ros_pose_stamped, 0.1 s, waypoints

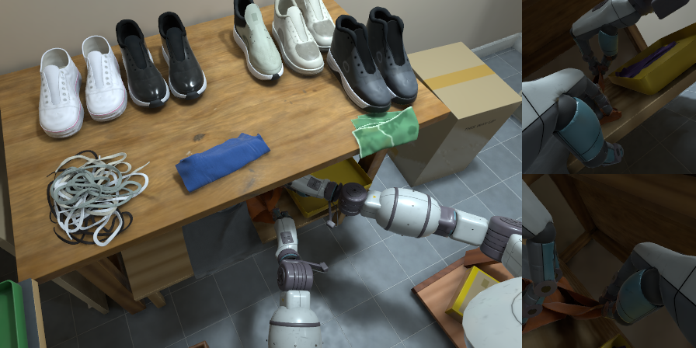R 906 -20 456, 69 33 -64, 42 54 73, 0, tips 18 45 154, 31 59 154, 5 62 154. L 781 34 366, 48 -13 -87, -84 21 -50, 56, tips 21 -20 153, 30 -96 154, 6 -97 154. Base. Camera 342 345 1495, 50 -25 -83, -43 -90 1
right_pose: {position: {x: 0.9065, y: -0.0200, z: 0.4559}, orientation: {x: 0.356, y: 0.834, z: 0.319, w: 0.278}}
right_gripper: {position: 0.0000}
right_thumb: {thumb_x: 0.0180, thumb_y: 0.0453, thumb_z: 0.1536}
right_index: {index_x: 0.0305, index_y: 0.0588, index_z: 0.1535}
right_middle: {middle_x: 0.0054, middle_y: 0.0623, middle_z: 0.1543}
left_pose: {position: {x: 0.7808, y: 0.0342, z: 0.3660}, orientation: {x: -0.594, y: 0.762, z: -0.205, w: 0.158}}
left_gripper: {position: 0.0562}
left_thumb: {thumb_x: 0.0210, thumb_y: -0.0197, thumb_z: 0.1529}
left_index: {index_x: 0.0297, index_y: -0.0961, index_z: 0.1544}
left_middle: {middle_x: 0.0056, middle_y: -0.0966, middle_z: 0.1542}
base: {forward: 0.0000, left: 0.0000, turn_left: 0.000}

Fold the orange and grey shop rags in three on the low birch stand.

right_gripper: {position: 0.0004}
right_thumb: {thumb_x: 0.0227, thumb_y: 0.0653, thumb_z: 0.1469}
right_index: {index_x: 0.0292, index_y: 0.0493, index_z: 0.1494}
right_middle: {middle_x: 0.0060, middle_y: 0.0579, middle_z: 0.1521}
left_pose: {position: {x: 0.7810, y: 0.0342, z: 0.3586}, orientation: {x: -0.594, y: 0.762, z: -0.206, w: 0.158}}
left_gripper: {position: 0.0563}
left_thumb: {thumb_x: 0.0211, thumb_y: -0.0195, thumb_z: 0.1529}
left_index: {index_x: 0.0296, index_y: -0.0955, index_z: 0.1544}
left_middle: {middle_x: 0.0057, middle_y: -0.0967, middle_z: 0.1542}
base: {forward: 0.0007, left: 0.0005, turn_left: 0.000}
